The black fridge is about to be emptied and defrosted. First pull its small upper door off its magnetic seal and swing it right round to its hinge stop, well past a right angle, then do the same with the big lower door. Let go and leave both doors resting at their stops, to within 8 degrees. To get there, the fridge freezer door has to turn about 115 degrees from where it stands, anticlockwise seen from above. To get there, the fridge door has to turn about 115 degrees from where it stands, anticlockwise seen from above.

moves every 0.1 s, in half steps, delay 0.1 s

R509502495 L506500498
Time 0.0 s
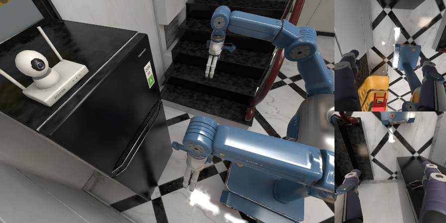C554 R547636418500600500455500411126t500425646i512574647m488574647e625596389 L512642293500600500545500589126t500575645i512426647m488426647e592586262

R509502495 L505502496
R509516495e456562525 L503514497e460530533
R507534496e456578525 L503530497e460548533
R507548496e458584524 L503544497e461556532
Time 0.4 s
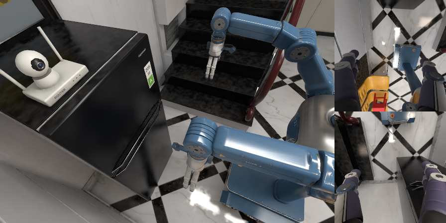C554 R547639418500600500455500411126t500425646i512574647m488574647e625599389 L512645293500600500545500589126t500575645i512426647m488426647e592589262

R507554496e462582523 L503552497e460556530
R507546496e461580524 L505546496e460554530
R509540495e459580526 L506536498e461552532
R510538497e459582526 L506534498e463554533
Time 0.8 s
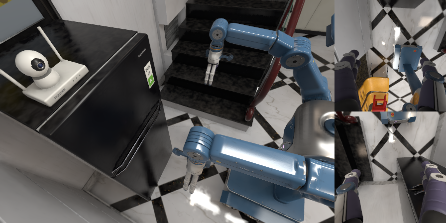C554 R547650418500600500455500411126t500425646i512574647m488574647e625608388 L512656293500600500545500589126t500575645i512426647m488426647e592598262

R509538498e459582526 L504536499e463554533
R507540496e459584526 L503538497e461554532
R507542496e458582524 L503540497e463554530
R507536496e456582525 L505534496e464552532
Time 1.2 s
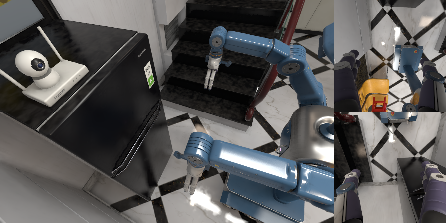C554 R547659418500600500455500411126t500425646i512574647m488574647e625617389 L512665293500600500545500589126t500575645i512426647m488426647e592607262

R507522496e456582528 L505520496e464548532
Re457566527
hold
L506498498
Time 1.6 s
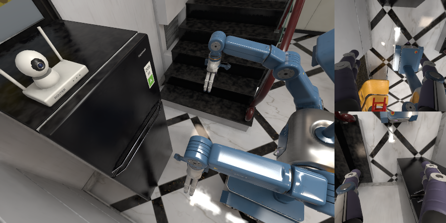C554 R546661418500600500455500411126t500425646i512574647m488574647e624622389 L512667293500600500545500589126t500575645i512426647m488426647e592611262

hold
hold
R513504500501496502500 L476512512511494501500t500490500i500511500m500511500
R518504506501494502500 L449526526525486503500t500488500i500512500m500512500
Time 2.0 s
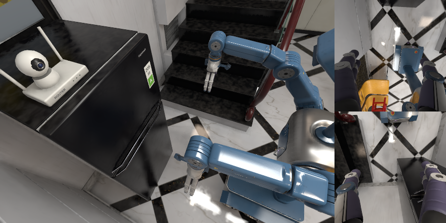C554 R547661418500600500456500410126t500425646i512574647m488574647e625621389 L510668294500600503543497590126t500572646i512429647m488429647e590612263

R523504515500490500500 L437536531531484503500t500489500i500511500m500511500
R530506524500484500500 L436540532532482505500t500492499i500511499m500511499
R541508534500478500500 L437542536535482508500t500494500i500511500m500511500
R547508539500474500500 L439542537535482508500t500494500i500511500m500511500
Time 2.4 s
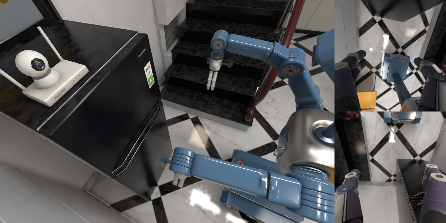C554 R552662424500600500467500406126t500425646i512574647m488574647e630618391 L495676303496596526532477592097t500559646i512445647m488445647e580618262

R552508545500470500500 L441542535533482509500t500494500i500512500m500512500
R552510551501468502500 L441544535534482511500t500493500i500512500m500512500
R556512555501466502500 L442544537534482511500t500492500i500512500m500512500
R560510557502466499500 L445544534532482510500t500491500i500512500m500512500
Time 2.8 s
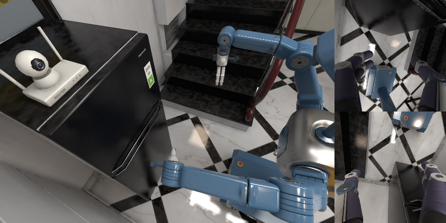C554 R562664435499600500490500401126t500425646i512574647m488574647e639614396 L481685312486587547523456587075t500551646i512459647m488459647e572625261

R562510560502464499500 L445542534533482512500t500491500i500512500m500512500
R562512560500462500500 L450540533533482512500t500491500i500512500m500512500
R562512560500462500500 L452538529534480511500t500491500i500512500m500512500
R561510559503464500500 L456534525532480510500t500489500i500505500m500505500
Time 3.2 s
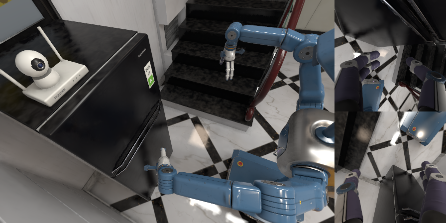C554 R575667448499600499518499402126t500425646i512574647m488574647e649612405 L469694320473572564516438577050t500540646i512473647m488473647e565631262

R558510556503466500500 L460530520532480510500t500488500i500505500m500505500
R556510553502468499500 L461526516532478510500t500488500i500504500m500504500
R549508548502472499500 L465518511532478510500t500497500i500502500m500502500
R545508543502474499500 L467514507530478509500t500493498i500507498m500507498
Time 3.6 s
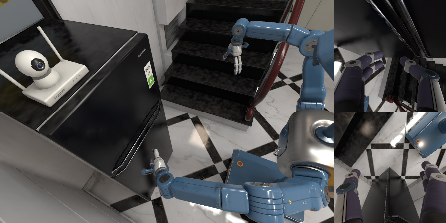C554 R586669460499600500541500409126t500425646i512574647m488574647e659613414 L459699325459554573510423563032t500528646i512478647m488478647e560637262

R539506535502478499500 L470508501529476507500t500494500i500501500m500501500
R534504529502482499500 L473502496531476506500t500493498i500504499m500504499
R526502520502488499500 L475498492531474506500t500498501i500498501m500498501
R519502510500492500500 L477494488531474506500
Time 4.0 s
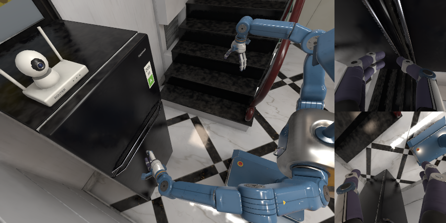C554 R592671467499600500554500416126t500425646i512574647m488574647e663615418 L452700325444536575504411545023t500522645i512481646m488481646e558641262

R511500504 L480490485529476504500
L483488485529476504500
L486488486529474504500
L489486486527472504500
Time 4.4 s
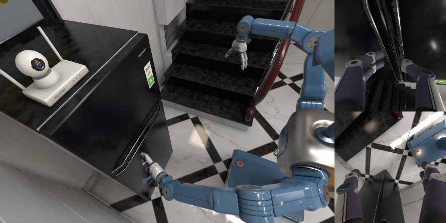C554 R593671467499600500555500417126t500425646i512574647m488574647e664615419 L446698322429516568499403523026t500522646i512479647m488479647e557643262

L490484488527472504500
L493484488527474504500
L496486488527474504500
L497488490523474502500
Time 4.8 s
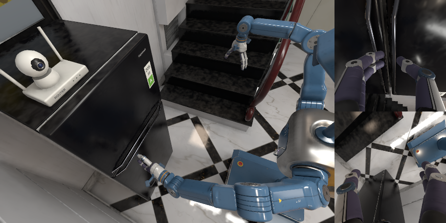C554 R593671467499600500555500417126t500425646i512574647m488574647e664615419 L444695321418504557499400506026t500522646i512479647m488479647e556642265

L501492492513484503500
L503496495504494502500
hold
R505498496
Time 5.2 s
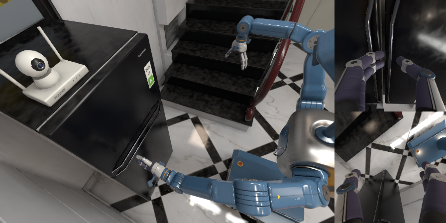C554 R593671467499600500555500417126t500425646i512574647m488574647e664615419 L443694320414500551500400500026t500522646i512479647m488479647e556642267

hold
hold
R506498498 L506496495
R507498496
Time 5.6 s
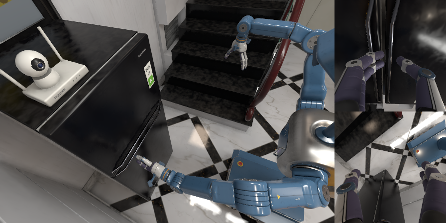C554 R593671467499600500555500417126t500425646i512574647m488574647e664615419 L443694320414500551500400500026t500522646i512479647m488479647e556642267

L505496493
hold
hold
R506498498 L487496500500502500500
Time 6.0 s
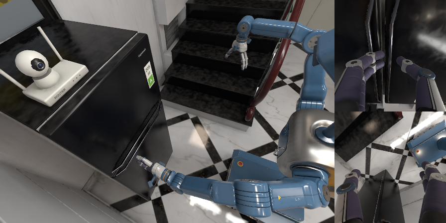C554 R593671467499600500555500417126t500425646i512574647m488574647e664615419 L443694320414500551500400500026t500522646i512479647m488479647e556642266

L468496505500504500500
L455498514500506500500
R504500499 L451498519
L461498519500502500500
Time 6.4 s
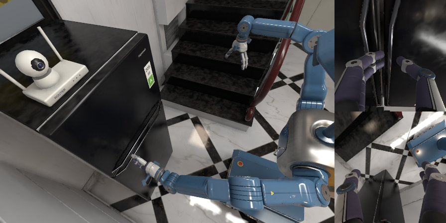C554 R593671467499600500555500417126t500425646i512574647m488574647e665615419 L434694323416500554500400500026t500522646i512479647m488479647e552648273

L474498516
L488496510
L497496503
L502498499
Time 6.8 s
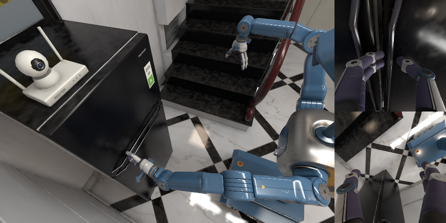C554 R593671467499600500555500417126t500425646i512574647m488574647e665615419 L429694326416500555500400500026t500522646i512479647m488479647e550652277

L505498496500500500500
hold
Lt500494500i500505500m500505500
hold
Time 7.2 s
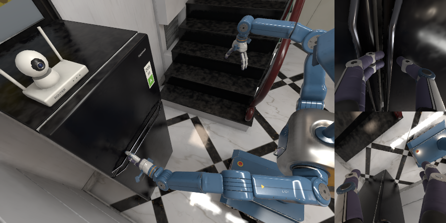C554 R593671467499600500555500417126t500425646i512574647m488574647e664615419 L429694326416500555500400500021t500519646i512481647m488481647e550653277

L506498498t500494500i500506500m500506500
Lt500494500i500506500m500506500
Lt500494500i500506500m500506500
Lt500494500i500506500m500506500
